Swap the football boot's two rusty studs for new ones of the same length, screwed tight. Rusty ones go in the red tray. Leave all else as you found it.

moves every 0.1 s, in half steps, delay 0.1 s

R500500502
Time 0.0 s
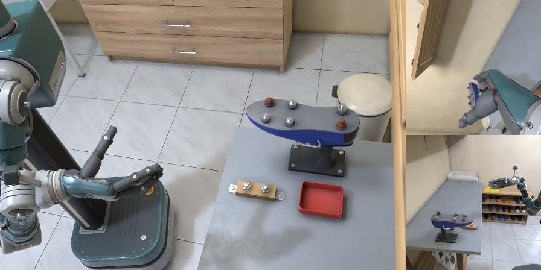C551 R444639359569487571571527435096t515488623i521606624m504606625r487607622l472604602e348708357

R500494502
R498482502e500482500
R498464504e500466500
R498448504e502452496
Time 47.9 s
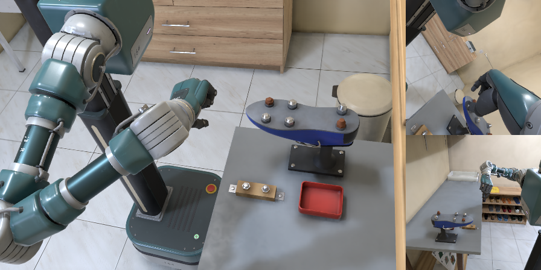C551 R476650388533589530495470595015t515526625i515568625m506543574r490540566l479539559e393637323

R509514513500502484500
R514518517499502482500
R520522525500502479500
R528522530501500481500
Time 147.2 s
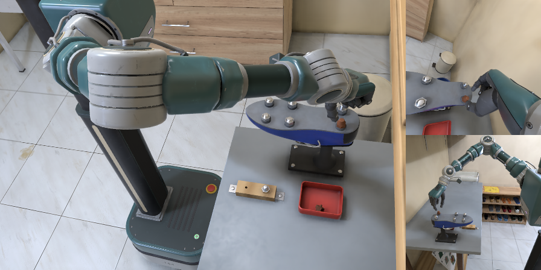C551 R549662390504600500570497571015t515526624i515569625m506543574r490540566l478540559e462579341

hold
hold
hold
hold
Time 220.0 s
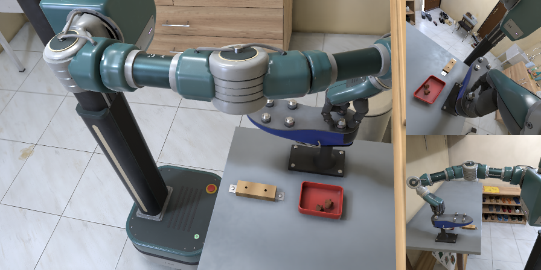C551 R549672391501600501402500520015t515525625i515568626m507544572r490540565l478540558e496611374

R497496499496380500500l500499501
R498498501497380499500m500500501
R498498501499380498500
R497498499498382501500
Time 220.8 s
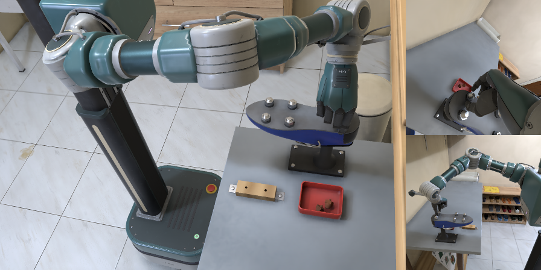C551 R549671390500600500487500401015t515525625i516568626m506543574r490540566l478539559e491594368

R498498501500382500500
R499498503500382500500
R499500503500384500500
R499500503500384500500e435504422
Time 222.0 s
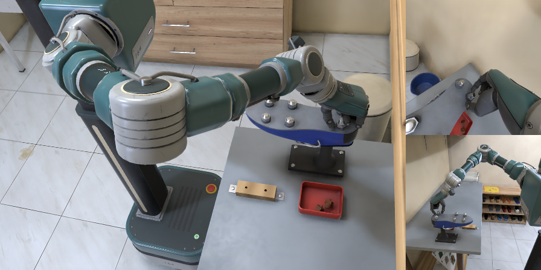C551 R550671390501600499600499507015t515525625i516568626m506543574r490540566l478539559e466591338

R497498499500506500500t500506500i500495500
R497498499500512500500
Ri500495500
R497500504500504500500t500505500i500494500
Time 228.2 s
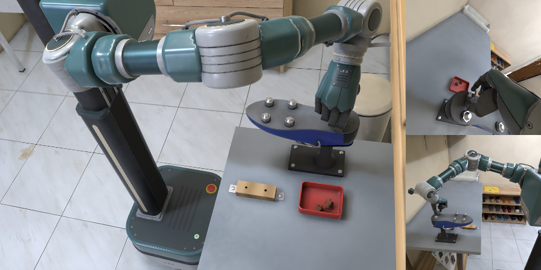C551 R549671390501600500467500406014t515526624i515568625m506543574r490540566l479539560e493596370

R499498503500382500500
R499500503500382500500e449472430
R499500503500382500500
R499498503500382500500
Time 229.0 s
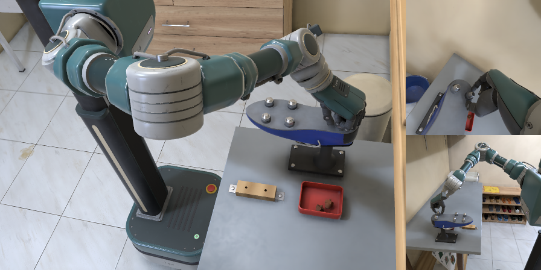C551 R549671390499600499596500473014t515526624i515568625m506543574r490540566l479539560e471588343

R501498502502462499500
hold
hold
hold
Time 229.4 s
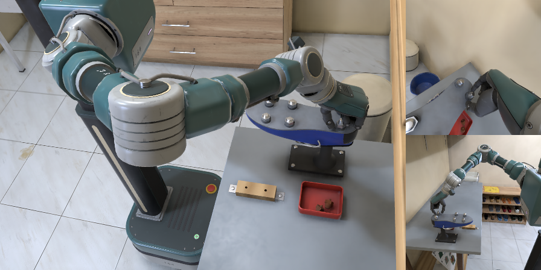C551 R549671390500600499600500506014t515526624i515568625m506543574r490540566l479539560e466592338

hold
R498500501500504500500t500504500i500497500
R499500503500506500500
R497500504500506500500t500504500
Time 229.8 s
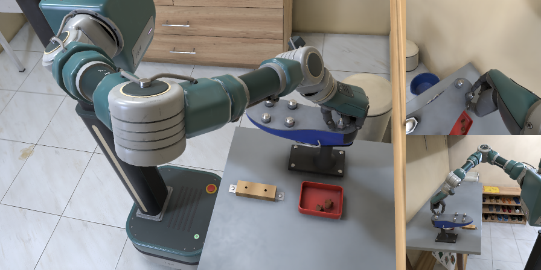C551 R549671390501600500600499505014t515526624i515567625m506543574r490540566l479539560e466592338

R497500504t500504500i500497500
R499500503500502500500
R499500503500506500500t500503500i500497500
R499498503500524500500t500504500i500497500
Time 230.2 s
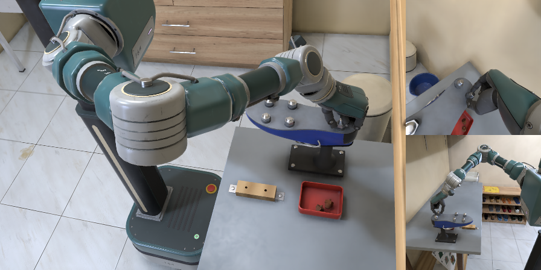C551 R549672390500600500600500502007t515531624i516564625m506543574r490540566l479539560e466592338

R497498504500548500500t500499500i500497500
R497500504500580500500t500502500i500499500
R497500504500604500500t501507498i501494498m500500499r500501499l500500499
R499500503500616500500t502513496i502489496m500500497r500500497l500500497
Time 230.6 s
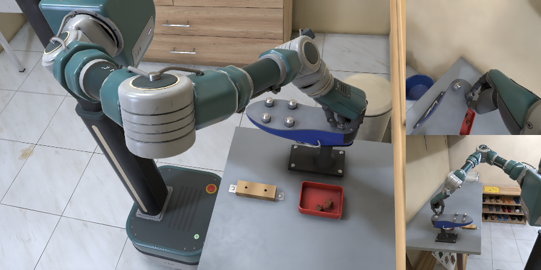C551 R549671390500600501596500472007t515531625i516563625m506543574r490540566l479539560e470591341

R499500503498618501500t502515495i502487496l501500497
R497498504498620501500t502515495m500500497r500500497e566510585
R497498504498620501500m500500497r500500497l501501497
R498498501500620500500m500500497
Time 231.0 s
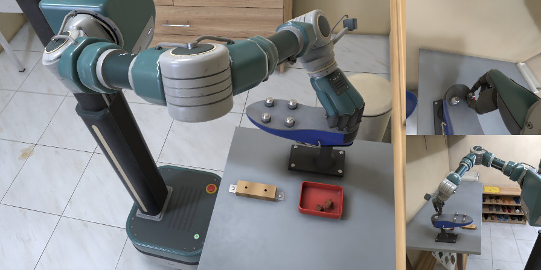C551 R549672390500600501546500411004t514533624i516561625m507543571r490540563l479539557e484593356

R498498501500618500500t503514496m500500497r500500497
R498498501500618500500m500500497r500501497l500500498
R498498501500620500500
R498498501500620500500t504515495m500500497r500501497l500500498
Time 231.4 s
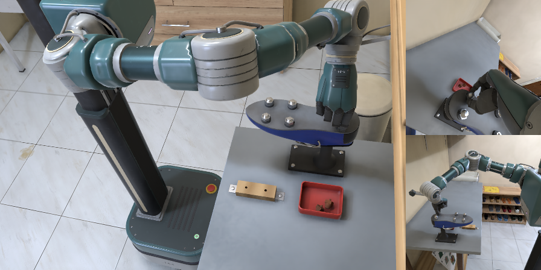C551 R549672390501600500468500405005t514533624i516561625m507543567r490540560l479540554e493599368

R498498501501620502500
R498500501501618502500e515536537
R498500501502616499500i501489496m500501498r500501499l500501499
R498498501500598500500e503518510
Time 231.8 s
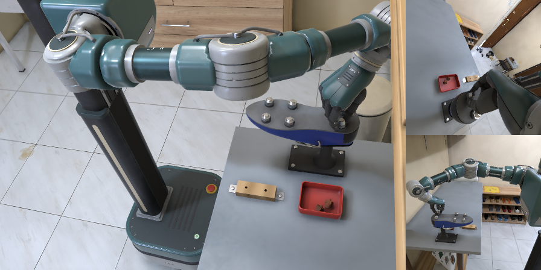C551 R549672390500600500409500459004t515533624i516561625m507543565r490541557l479540552e497608376

R497498499502574499500
R497498499502540499500m500501499r499501499l500501499
R496498500502516499500
R496498500
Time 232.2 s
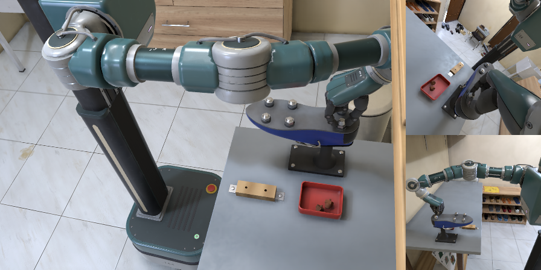C551 R550672391500600500401500510005t515533624i516561625m507545563r490542556l478541551e497610376

hold
hold
R496498500499512498500t504523492i503481493m500500501r500501501l501500501
R497498499499526498500t505532485i505472487
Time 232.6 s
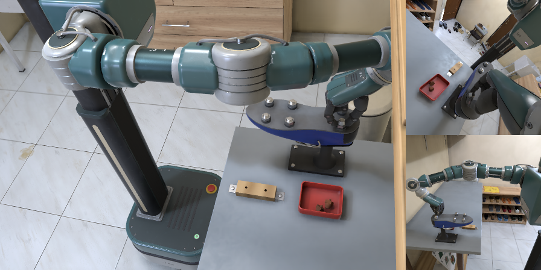C551 R549672391500600500401500512005t515533624i516561625m507545562r490542556l478542551e497610375

R497498499502542499500t506533485r500501500
R497498499502552499500t506534485i506472487l500500499
R495498498502558499500t506533485i505471486
R496498500502560499500m500500499
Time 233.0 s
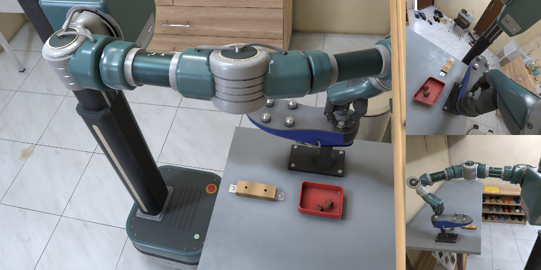C551 R550672390500600499409500540004t515534624i516560625m507545563r490543556l478542551e496611372

R496498500502560499500
R496498500500560500500
R496498500499560498500
R496498500501560497500
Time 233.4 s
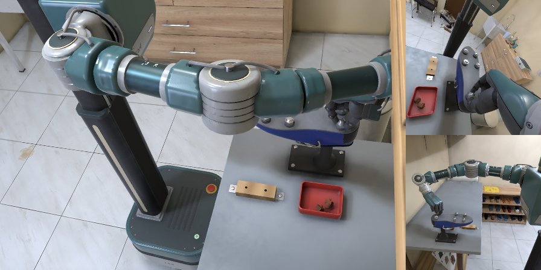C551 R550672390500600499432500573004t513533624i516560625m507545562r490543556l478542551e491611362

R496498502502560499500
R498498501502560499500
R498498501502560499500t512533485i506472487
R498498501501560497500e457484450
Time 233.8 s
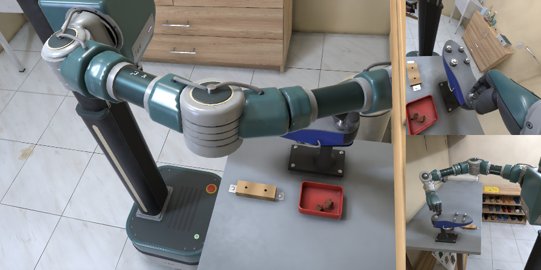C551 R549672390499600499466501594004t510534624i516560625m507545562r490543556l478542551e485610352

R501498502501562497500
R501498502501558497500t515533484
R500498500501538497500
R500498500
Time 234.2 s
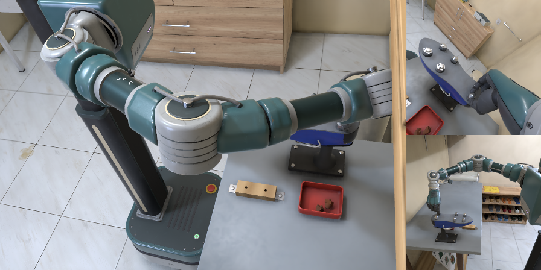C551 R549672390500600500505500600004t508534623i516560625m507545562r490543556l478542551e477607343

hold
hold
hold
R490498503500502500500t507516494i503485494
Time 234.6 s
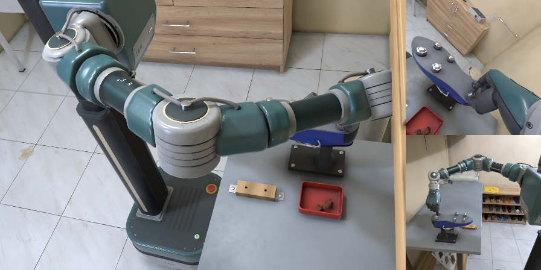C551 R551672390500600500508500600002t512535623i516560625m507545562r490543556l478542551e475606341

Rt501500500i500499500
Rt500499500i500501500
R493496504t501499500i500501500
R495482503t502499500i500501500
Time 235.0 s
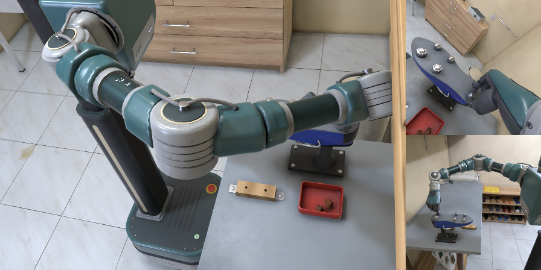C551 R550672390500600500509500600006t510533624i515563625m507545562r490543556l478542551e475606341

R496468502498498496500t502499500i500501500
R489456497498494483500t503491500i500508500m500499504r500498503l500499503
R479460491495492466500t503485501i500514500r500499503
R464464483494488451500t503486501m500499508r500498507l501498506
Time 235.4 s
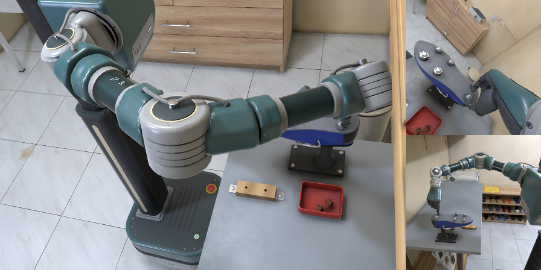C551 R549665389507600499507501600013t512528624i515568626m507545564r490542557l478541552e473603339

R455472479490486439500m499499507r500500504l501499504
R447478474484482436500m499500506r500500504l500500503
R441482471478482434500m500500504r500500502l500500502
R430484463469480439500r500500502
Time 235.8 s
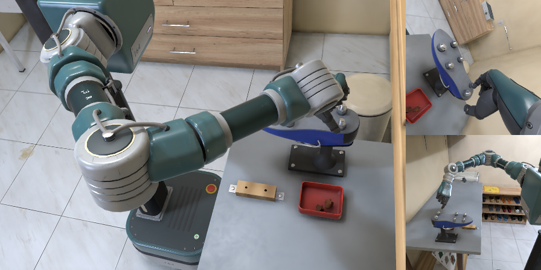C551 R541660384546588493498509600029t515517625i515578625m506544572r490542563l478540557e454601327

R420486457462478446500
R417486452457478462500m500500501r500500502l501500501
R420488452455482476500r500499501
R432492457460486490500r500499501e425504491
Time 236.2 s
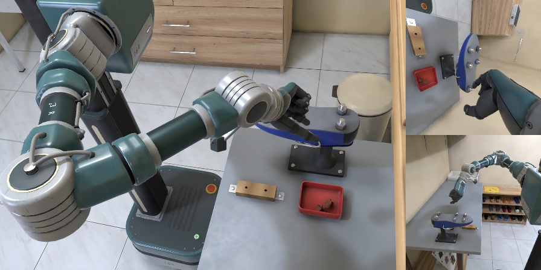C551 R527656374574564482491536593029t515516625i515578625m507544574r490541565l478540558e430602319

R443494465465490498500r500499501l500499501e445504495
R458494473473494501500
R469496480480496502500
R484498491
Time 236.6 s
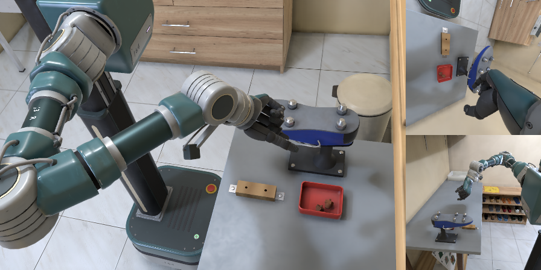C551 R516654367578557474487556582029t515516625i515578625m506544574r490540566l478539559e418604318

R493498499496500502500
hold
hold
hold
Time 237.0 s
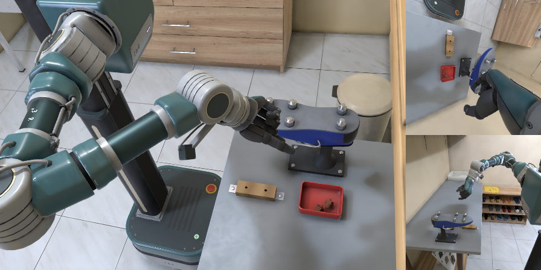C551 R515654366578557472486558580029t515516625i515578625m506544574r490540566l478539560e416604318

hold
hold
hold
hold
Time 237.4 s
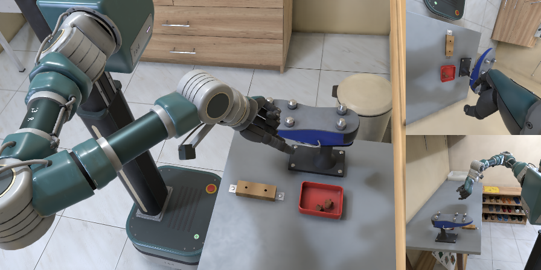C551 R515654366577557472486558580029t515516625i515578625m506544574r490540566l478539560e416604318

hold
hold
hold
hold
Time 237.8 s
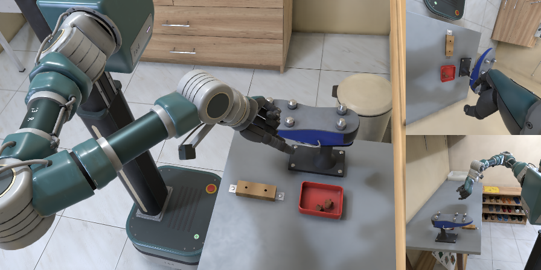C551 R515654366577557472486558580029t515516625i515578625m506544574r490540566l478539560e416604318

done
